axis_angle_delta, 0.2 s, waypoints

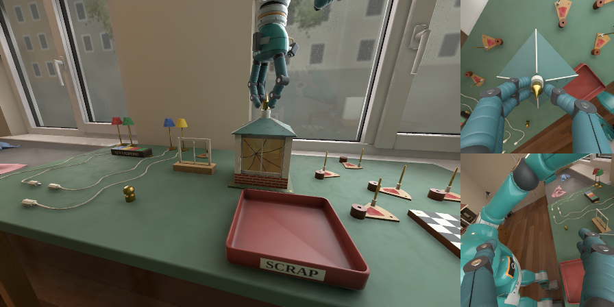R 380 -65 358, -10 93 -37, 90 -8 -43, 126, tips 0 -75 146, 12 74 147, -12 74 147. L 608 -26 201, 1 1 -100, -83 -55 -1, 20, tips 0 19 145, 12 -18 147, -12 -18 147. Base. Head 7 17. Camera 188 11 198, 95 11 -30, 12 -99 0

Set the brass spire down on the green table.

right position: 0.0 0.0 0.0
left position: 0.0 0.0 0.0; rotation: 0.00 0.00 -1.00 29.5; gripper: 1.9; thumb: 0.0 -0.1 0.0; index: 0.0 0.0 0.0; middle: 0.0 0.0 0.0
base: 0.0 0.0 0.0
head: 0.1 0.0
